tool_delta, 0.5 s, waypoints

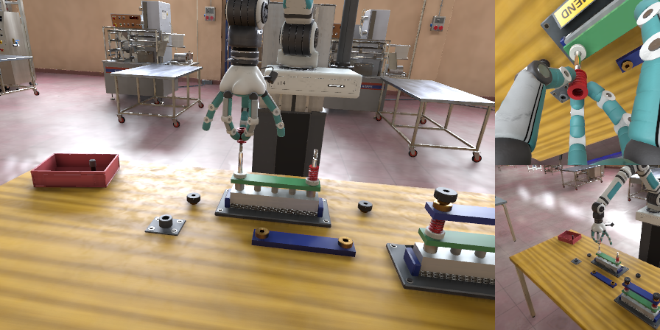R -4 216 750, 0 100 0, -13 0 -99, 18, tips 0 -17 146, 88 -29 145, 10 14 146, -10 13 147, -89 -29 145. Camera 411, 2 37 93, 100 -4 0

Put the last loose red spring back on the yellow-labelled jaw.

R500500556500500500485t500510495i500500500m495493496r506492495l500500500
